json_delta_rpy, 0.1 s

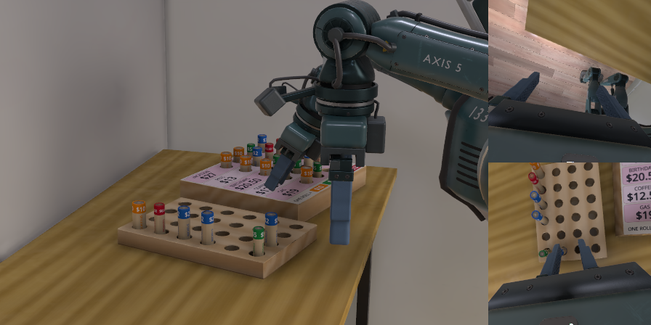R 444 -76 141, 46 -14 -88, -28 -96 0, 33. L 328 432 264, 0 0 -100, 0 -100 0, 110. Base. Camera 328 1312 583, 12 -95 -28, -99 -13 0

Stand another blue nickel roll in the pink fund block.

{"right": {"position": {"x": 1.7, "y": 10.0, "z": -7.3}, "rotation": {"roll": 0.0, "pitch": 0.0, "yaw": 0.3}}}
